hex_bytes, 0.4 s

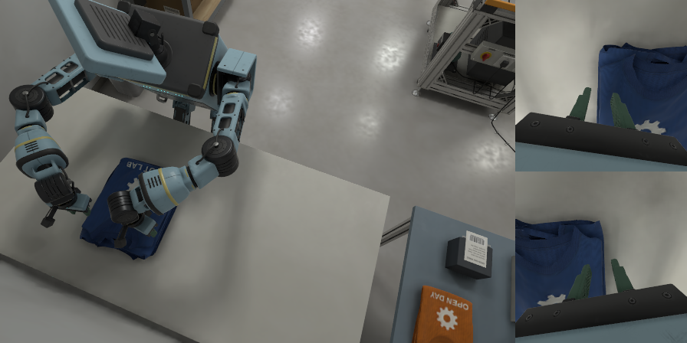R -572 1029 317, -11 99 -3, -99 -11 9, 36. L -332 1031 254, 7 100 -7, -88 9 47, 37. Base. Camera 1159, 3 91 42, 100 -4 0

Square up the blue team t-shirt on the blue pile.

8DF82C8E98157DFA5DAB28D97DC8EF7F57CF5BEAAF800800800
